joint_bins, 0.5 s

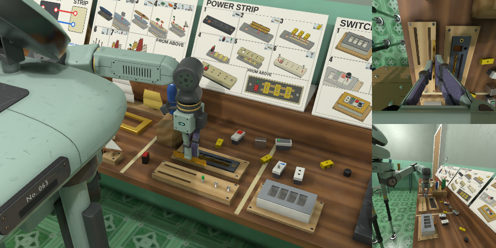R joints -49 110 80 125 67 86 -165, 581 -114 83, 0 0 -100, 100 -5 0, 5. Torso joints 588. Base. Camera -268 -514 795, 75 36 -55, 43 -90 -1

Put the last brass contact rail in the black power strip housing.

169 120 154 76 143 128 143 0 128 128 128 128
